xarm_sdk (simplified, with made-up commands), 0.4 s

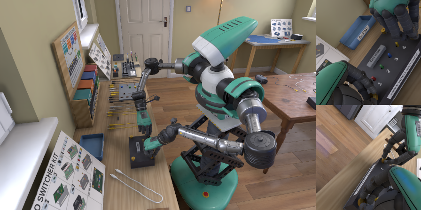R 455 -32 75, 1 1 -100, 5 100 1, 4, tips 15 37 124, 24 57 126, 6 54 124, -10 40 66, -21 39 60. L 484 129 74, 1 0 -100, -81 59 0, 2, tips 15 -37 124, 24 -57 125, 6 -51 123, -10 -40 66, -21 -39 59. Base. Camera 713 768 805, -31 -78 -54, -93 37 1
right.set_servo_cartesian([454.5, -32.2, 75.4, 179.7, 0.7, 177.4])
right.set_gripper_position(34)
right.move_thumb(15.2, 36.8, 124.3)
right.move_index(23.8, 56.8, 125.8)
right.move_middle(5.9, 54.5, 123.8)
right.move_ring(-9.9, 39.7, 66.4)
right.move_little(-21.0, 38.7, 60.0)
left.set_servo_cartesian([484.4, 128.8, 74.5, -179.7, 0.5, -125.9])
left.set_gripper_position(21)
left.move_thumb(15.1, -37.0, 124.3)
left.move_index(23.6, -57.3, 125.4)
left.move_middle(5.7, -51.4, 122.6)
left.move_ring(-9.6, -40.0, 65.8)
left.move_little(-21.0, -39.3, 59.4)
base.move(0.0, 0.0, 0.0)

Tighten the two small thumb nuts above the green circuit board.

right.set_servo_cartesian([452.3, -33.3, 68.4, 180.1, -0.3, 140.1])
right.set_gripper_position(50)
right.move_thumb(15.6, 37.2, 124.3)
right.move_index(23.8, 56.5, 126.0)
right.move_middle(6.9, 60.5, 127.8)
right.move_ring(-10.0, 39.7, 66.5)
right.move_little(-20.7, 38.8, 60.0)
left.set_servo_cartesian([487.1, 132.0, 68.5, -180.2, 0.5, -163.2])
left.set_gripper_position(64)
left.move_thumb(15.2, -37.1, 125.1)
left.move_index(23.8, -55.2, 125.2)
left.move_middle(6.9, -64.0, 129.0)
left.move_ring(-9.6, -40.0, 65.3)
left.move_little(-20.8, -39.3, 59.5)
base.move(0.0, 0.1, 0.0)
